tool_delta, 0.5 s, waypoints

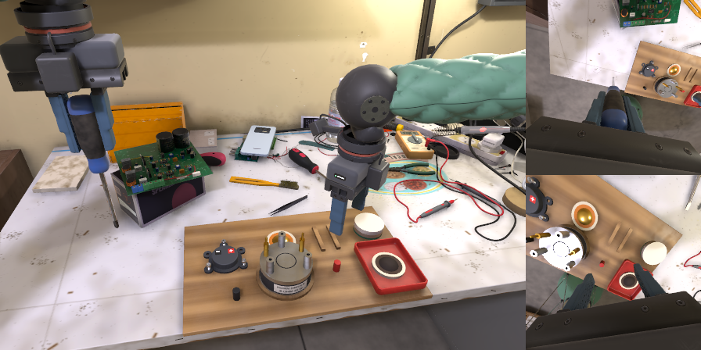R 147 389 460, 1 100 0, 62 0 79, 70. L -212 211 390, 0 100 -1, 98 1 18, 29. Camera 1261, 0 56 83, 100 -1 0

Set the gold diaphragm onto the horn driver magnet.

R593467500501500571500 L500500499500500500471
